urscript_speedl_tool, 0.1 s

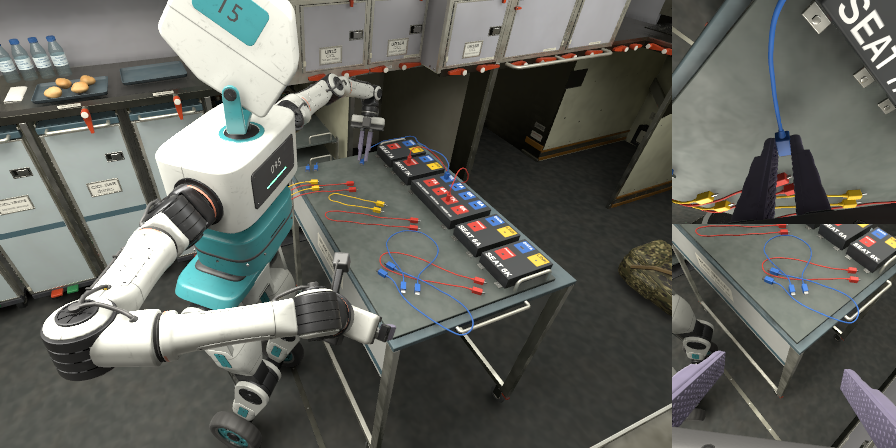R 51 660 499, 28 78 56, 90 0 -44, 128. L 120 868 1452, -13 86 -50, 97 0 -25, 15. Base. Camera 1728, 1 64 77, 100 -1 0

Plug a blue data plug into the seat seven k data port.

speedl(in_tool([0.000, 0.000, 0.000, 0.00, 0.00, 0.00]), a=5) # right
rq_move(0) # right
speedl(in_tool([-0.126, 0.013, -0.218, 0.00, 0.00, 0.00]), a=5) # left
rq_move(255) # left
set_base([0.000, 0.000, 0.00])
